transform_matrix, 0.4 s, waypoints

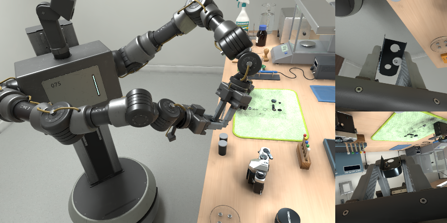R 553 351 187, 3 86 -51, -100 3 -1, 47. L 554 377 180, -1 -52 -85, 100 -5 1, 34. Camera 1049 -57 704, -73 35 -59, 50 86 -10
right matrix: -0.007 -1.000 0.027 0.553 -0.514 0.027 0.857 0.351 -0.858 -0.007 -0.514 0.187; gripper: 0.047
left matrix: 0.047 0.999 -0.014 0.554 0.853 -0.048 -0.520 0.377 -0.520 0.012 -0.854 0.180; gripper: 0.034

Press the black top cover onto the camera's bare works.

right matrix: -0.007 -1.000 0.027 0.553 -0.514 0.027 0.857 0.344 -0.858 -0.008 -0.514 0.191; gripper: 0.052
left matrix: 0.047 0.999 -0.014 0.555 0.853 -0.047 -0.520 0.378 -0.520 0.012 -0.854 0.180; gripper: 0.000
